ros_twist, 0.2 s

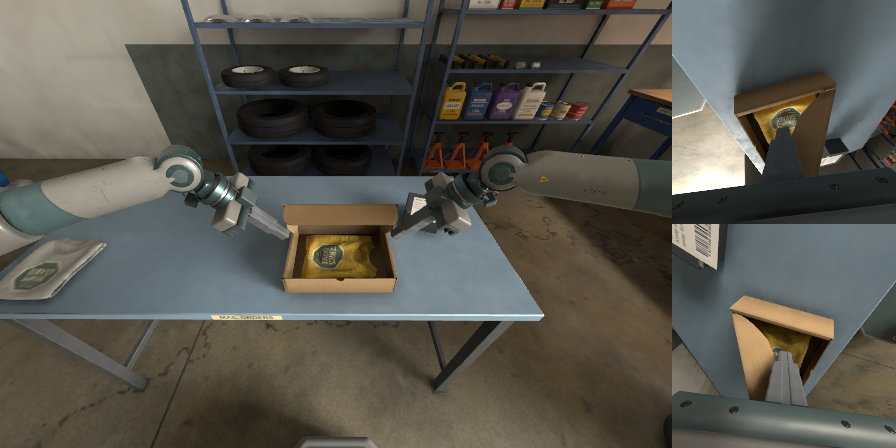R 580 -154 149, 16 57 -80, -98 -1 -20, 0. L 579 134 150, 18 -57 -80, 98 0 21, 0. Base. Head 0 42. Camera 139 0 581, 74 0 -67, 0 -100 0

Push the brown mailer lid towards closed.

right_twist: {linear: {x: -0.017, y: -0.004, z: -0.034}, angular: {x: 0.04, y: -0.23, z: -0.02}}
right_gripper: {position: 0.000}
left_twist: {linear: {x: -0.016, y: 0.002, z: -0.033}, angular: {x: 0.00, y: -0.18, z: 0.02}}
left_gripper: {position: 0.000}
cmd_vel: {linear: {x: 0.000, y: 0.000}, angular: {z: 0.00}}
head: {pan: 0.00, tilt: 0.00}
